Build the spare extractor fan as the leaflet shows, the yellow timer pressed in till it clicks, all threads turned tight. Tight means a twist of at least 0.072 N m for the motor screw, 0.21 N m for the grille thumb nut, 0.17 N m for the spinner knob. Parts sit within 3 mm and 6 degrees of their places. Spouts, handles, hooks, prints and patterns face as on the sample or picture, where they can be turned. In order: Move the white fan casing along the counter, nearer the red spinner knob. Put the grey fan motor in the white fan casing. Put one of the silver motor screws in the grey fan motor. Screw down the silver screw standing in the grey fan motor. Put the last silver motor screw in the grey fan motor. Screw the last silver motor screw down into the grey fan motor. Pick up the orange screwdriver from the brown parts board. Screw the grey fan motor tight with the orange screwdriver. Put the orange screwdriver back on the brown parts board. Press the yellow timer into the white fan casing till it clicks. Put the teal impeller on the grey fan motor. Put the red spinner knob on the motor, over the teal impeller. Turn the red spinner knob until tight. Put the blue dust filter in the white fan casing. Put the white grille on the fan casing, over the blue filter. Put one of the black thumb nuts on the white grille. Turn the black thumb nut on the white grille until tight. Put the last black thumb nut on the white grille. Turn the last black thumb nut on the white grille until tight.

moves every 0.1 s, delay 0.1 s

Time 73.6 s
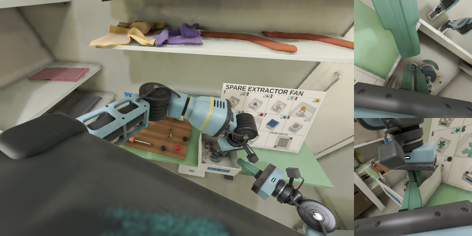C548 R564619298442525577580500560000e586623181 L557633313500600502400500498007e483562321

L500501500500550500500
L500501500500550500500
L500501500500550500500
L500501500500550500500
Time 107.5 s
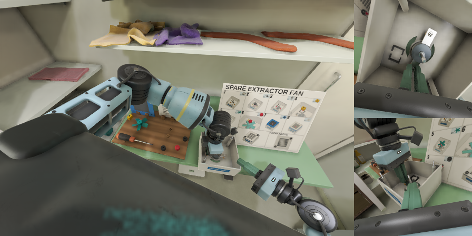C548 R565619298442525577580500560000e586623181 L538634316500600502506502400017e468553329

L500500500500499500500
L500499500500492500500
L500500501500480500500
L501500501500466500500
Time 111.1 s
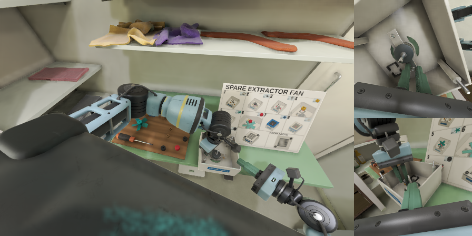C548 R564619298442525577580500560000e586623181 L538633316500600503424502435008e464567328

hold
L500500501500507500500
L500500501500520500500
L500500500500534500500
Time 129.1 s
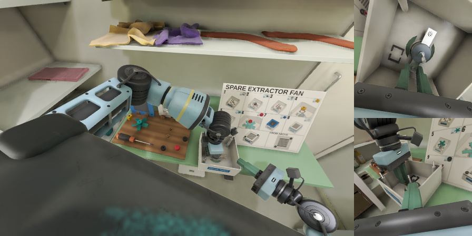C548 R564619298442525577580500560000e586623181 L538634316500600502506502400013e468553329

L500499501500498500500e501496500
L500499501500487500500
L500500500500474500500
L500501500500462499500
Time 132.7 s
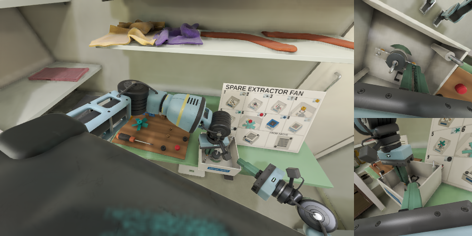C548 R565619298442525577580500560000e586623181 L538634316500600503400500493007e465564329

L500500500500526500500
L500500500500538500500e502493501
L500500500500546500500
L500501500500550501500
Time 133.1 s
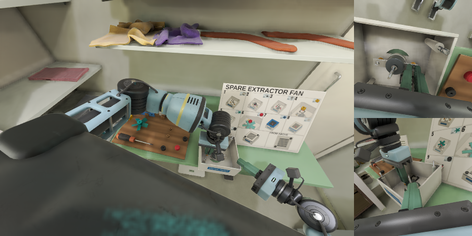C548 R564619298442525577580500560000e586623181 L538634316500600503411499546007e465562329

L500501500500551501500
L500501500500550500500
L500501500500550500500
L500501500500551501500
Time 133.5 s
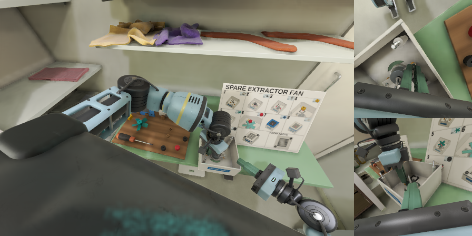C548 R565619298442525577580500560000e586623181 L538634316500600502460498592007e465560329

L499501500500551501500e503492501
L499501500500550500500
L499501500500550500500
L499501500500551501500
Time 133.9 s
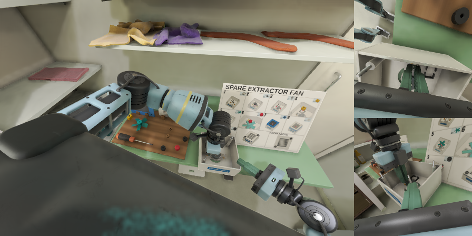C548 R564619298442525577580500560000e586623181 L538634316501600502535498594007e466557329

L500501501500551501500
L500501501500550501500
L500501501500550500500
L500501501500551500500
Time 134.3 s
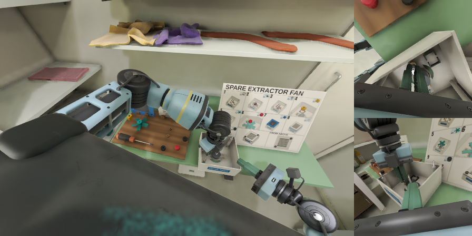C548 R564619298442525577580500560000e586623181 L538634316500600502590499543007e467556329

L500501501501551500500
L500501501501551500500e502494500
L500501501500551500500
L500501501500551501500
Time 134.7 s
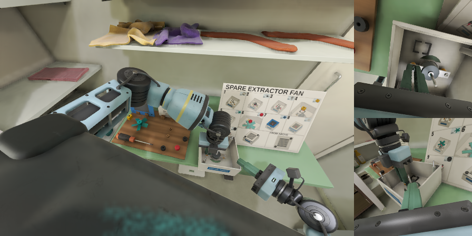C548 R564619298442525577580500560000e586623181 L538634316501600502594500467007e467554329

L500501501500551501500
L500501500500551500500
L500501500500550500500
L500501500501543500500
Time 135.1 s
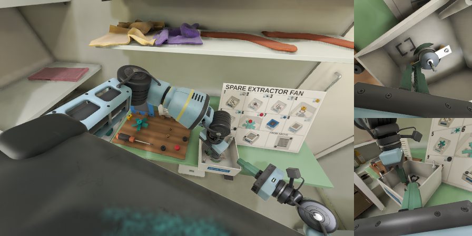C548 R564619298442525577580500560000e586623181 L538634316500600502537502407008e468553329

L501501500501533500500
L500501500500518500500
hold
L500501500
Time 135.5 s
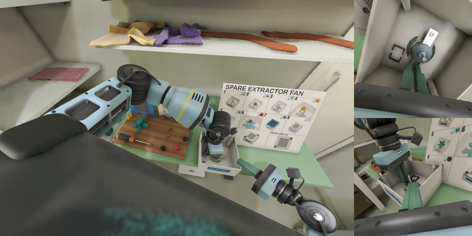C548 R564619298442525577580500560000e586623181 L538634316501600502507502400007e468553329

L500501500500501501500
hold
hold
L500501500500500500510
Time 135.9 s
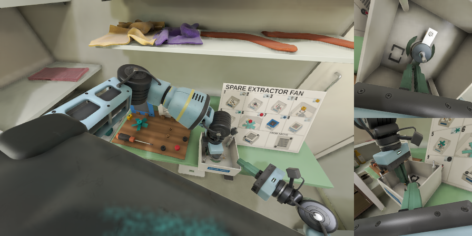C548 R564619298442525577580500560000e586623181 L538634316500600502507502400007e468553329

L500499500500500500506
L500494500
L501486501e499488501
L500475501
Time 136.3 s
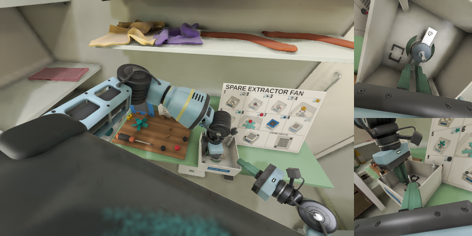C548 R564619297442525577580500560000e586623181 L537632316500600502506502400013e468550329

L499466500499499500527
L494468501498495500500
L489475502497491501500
L483484503495488501500
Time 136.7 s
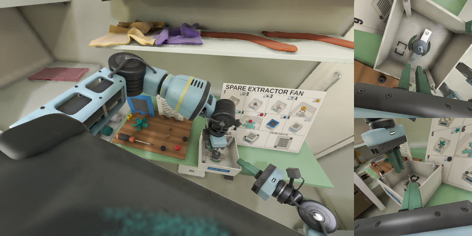C548 R564619298442525577580500560000e586623181 L535617316500600500514500401013e463543331

L478491504494485501500
L476494504493483501500
L476494504493482501500
L476495504493482501500
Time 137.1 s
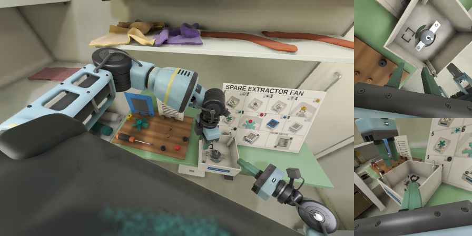C548 R564619297442525577580500560000e586623180 L526614317500600491534492407040e451542333

L476495503493482501500
L477495503494483501500e471497500
L477496504494483501500e471497499
L477496504493482501500
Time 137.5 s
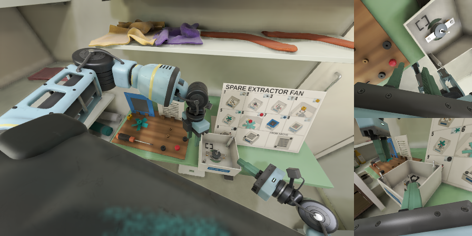C548 R565619298442526577580500560000e586623181 L516612319504598482558483420040e438542333

L476498504493482501500
L477497504493483501500
L477498505493483501500
L477498504494483501500
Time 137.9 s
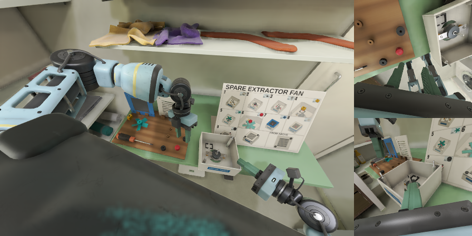C548 R565619298442525577580500560000e586623181 L505611320509596473577476441040e424543331

L477499504494483501500
L477499504493483501500
L477499505493482501500
L478499505493482501500e473499489
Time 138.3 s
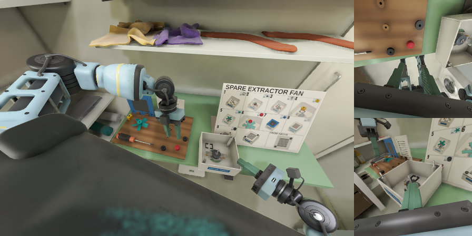C548 R565619298442525577580500560000e586623181 L493610322518593466591472471040e410545327

L478500505493483501500
L478500505494483501500
L477501505494483501500
L477502505494483501500
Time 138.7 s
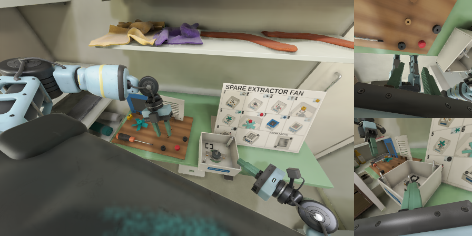C548 R564619297442525577580500560000e586623180 L484610324526590464596471495040e398545321

L477503505493483500500
L477503505493482500500
L478503506493482501500
L478503506494483501500
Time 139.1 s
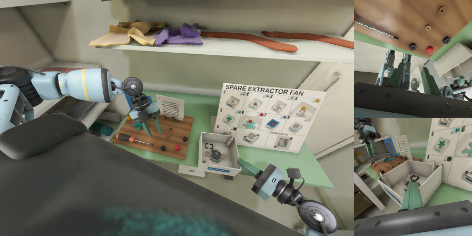C548 R565619297442526577580500560000e586623180 L474611326536586463593472524040e387547312

L477504506494483501500
L477504505493483501500
L478504506493483501500
L478505506494482501500
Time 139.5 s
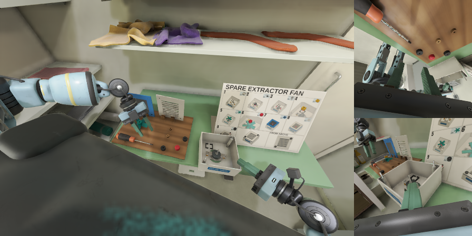C548 R565619297442526577580500560000e586623180 L463613328546582465581477553040e378548304

L477506506494482501500
L477506506493483501500
L477507506493483501500
L477508507494483501500
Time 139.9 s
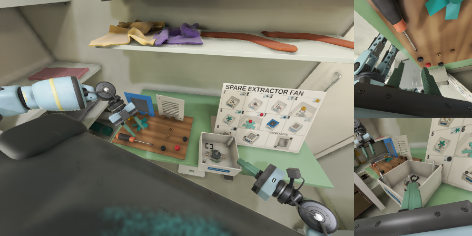C548 R565619297442525577580500560000e586623180 L452616331554579470564485575040e372549295

L477508507494483501500
L477508507493482501500
L477508506493482500500
L478508506494483500500
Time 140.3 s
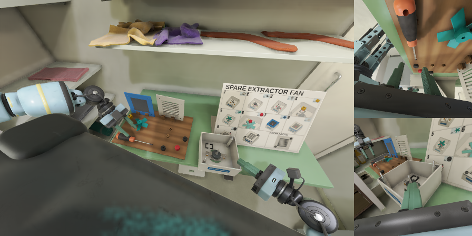C548 R565619297442526577580500560000e586623180 L443619333560577477544492589040e368549288

L480507506495485501500
L485505505496489501500
L490503503497493500500
L495502501
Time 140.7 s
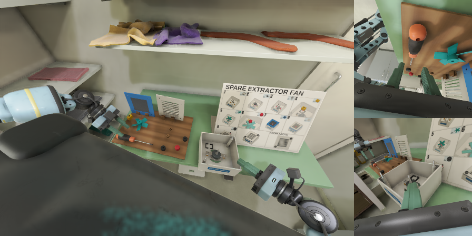C548 R565619297442526577580500560000e586623181 L436621335564575484525499597040e366549283

L499501501500499501500
hold
L501500500500500500500
L500500500
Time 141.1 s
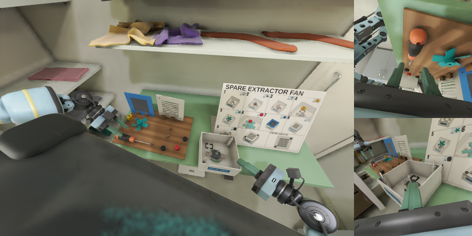C548 R565619297442525577580500560000e586623181 L435621335564576485524500597040e366549283

hold
L500501500
L502504499
L504509498
L507514496
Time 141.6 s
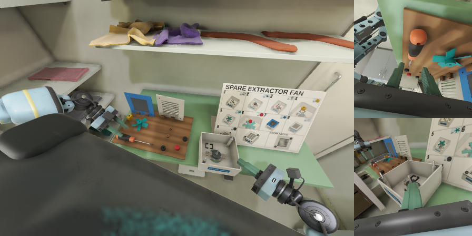C548 R565619297442525577580500560000e586623181 L435623335564576485524500597040e366549284

L508517495500499500500
L508517496
L508515498
L507513498
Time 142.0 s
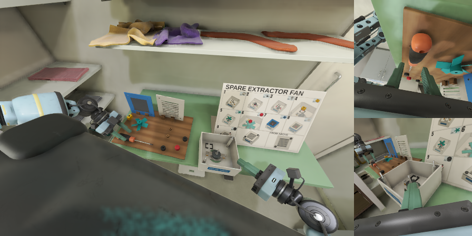C548 R565619297442525577580500560000e586623181 L439631333564576485523500597040e368550287

L506512498
L505510499
L504507499
L502504500
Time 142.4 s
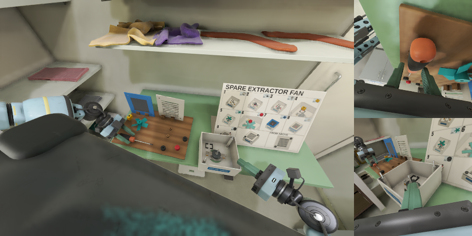C548 R565619297442525577580500560000e586623181 L441635333564576485523500597040e369551290

hold
hold
L500500500500500500460
hold
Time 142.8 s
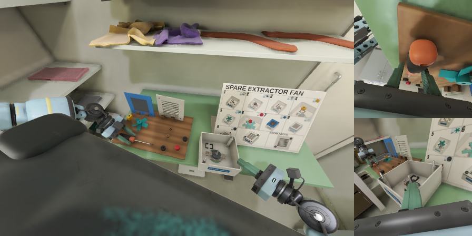C548 R565619297442525577580500560000e586623181 L442635333564576485523500597039e369551290

hold
hold
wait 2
L500494500
L500487501
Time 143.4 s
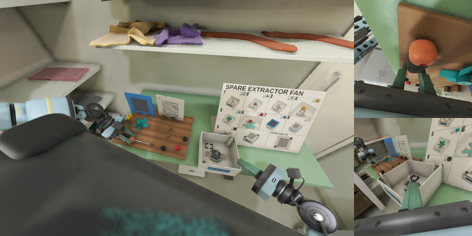C548 R565619297442525577580500560000e586623181 L442635333564576485523500597026e369551290

L502479501501501501500
L505474500501503501500
L511477500504507503500
L518483500506511506500
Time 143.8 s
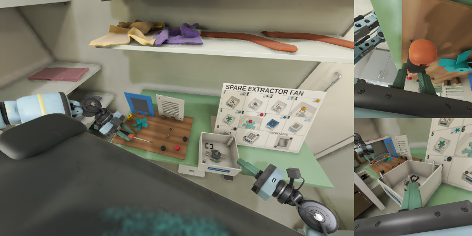C548 R565619298442526577580500560000e586623181 L443626333562577485526498597026e368549287

L523486500507514507500
L524487501508515507500
L524488501508515507500e513497522
L524488501508515507500e516494524
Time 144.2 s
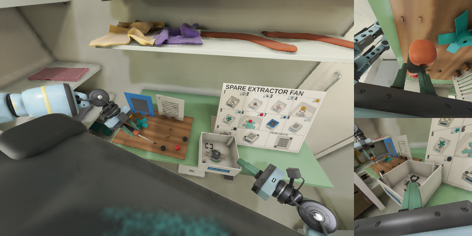C548 R565619298442526577580500560000e586623181 L454619333548586482549491587026e372549296

L524487500508515507500
L524488498507515507500
L524487498507515506500
L524487497507515505500
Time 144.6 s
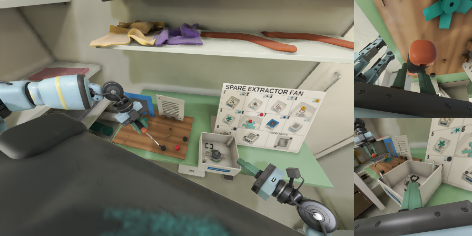C548 R565619298442525577580500560000e586623181 L463614333535592483566488574026e381547307

R500502500 L524487495507516504500
L524486494506517503500
L524486492506517503500
L524485491506517502500
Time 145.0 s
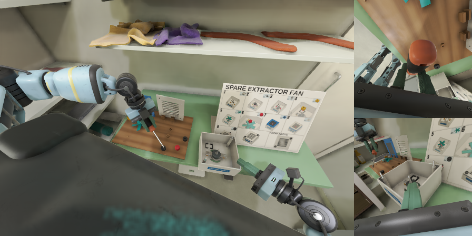C548 R565619298442525577580500560000e586623181 L474608331525596485583487554026e390544315

L524485492505517502500e525487517
L524486492505517502500
L524487491506517502500
L524487491507516500500
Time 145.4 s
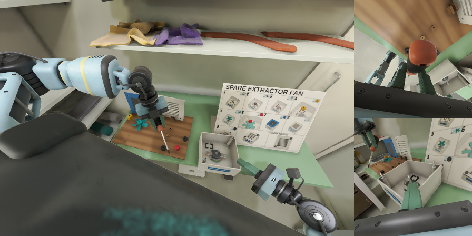C548 R565619298442525577580500560000e586623181 L485602327518598488595486529026e402539323

L524487491508516499500
L525488491508516499500
L525490491508516498500
L526490491508516497500e523489507
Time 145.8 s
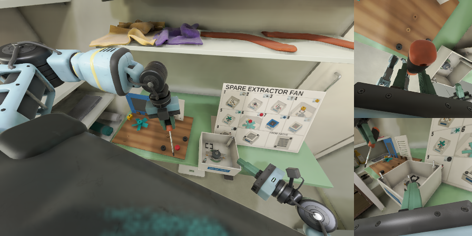C548 R565619298442525578580500560000e586623181 L496596323516599496599484503026e412535327

L526490491509515496500
L525490491509515496500
L525491492510514496500
L524493493511513496500
